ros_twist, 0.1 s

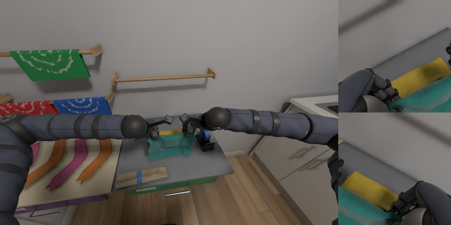R 496 -80 981, -4 23 -97, 99 15 -1, 2, tips 16 40 123, 21 58 125, 4 56 125, -12 58 121, -28 54 109. L 476 58 981, 3 -22 -97, -99 -14 0, 1, tips 17 -41 122, 21 -58 125, 4 -56 124, -12 -58 121, -27 -55 109. Base. Head 0 39. Camera 136 0 1407, 78 0 -63, 0 -100 0

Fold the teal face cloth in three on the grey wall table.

right_twist: {linear: {x: 0.044, y: 0.004, z: -0.055}, angular: {x: -0.05, y: 0.03, z: 0.00}}
right_gripper: {position: 0.000}
right_thumb: {thumb_x: 0.000, thumb_y: 0.000, thumb_z: 0.000}
right_index: {index_x: 0.000, index_y: 0.000, index_z: 0.000}
right_middle: {middle_x: 0.000, middle_y: 0.000, middle_z: 0.000}
right_ring: {ring_x: 0.000, ring_y: 0.000, ring_z: 0.000}
right_little: {little_x: 0.000, little_y: 0.000, little_z: 0.000}
left_twist: {linear: {x: 0.044, y: 0.010, z: -0.050}, angular: {x: 0.02, y: 0.03, z: 0.00}}
left_gripper: {position: 0.000}
left_thumb: {thumb_x: 0.000, thumb_y: 0.000, thumb_z: 0.000}
left_index: {index_x: 0.000, index_y: 0.000, index_z: 0.000}
left_middle: {middle_x: 0.000, middle_y: 0.000, middle_z: 0.000}
left_ring: {ring_x: 0.000, ring_y: 0.000, ring_z: 0.000}
left_little: {little_x: 0.000, little_y: 0.000, little_z: 0.000}
cmd_vel: {linear: {x: 0.000, y: 0.000}, angular: {z: 0.00}}
head: {pan: 0.00, tilt: 0.00}
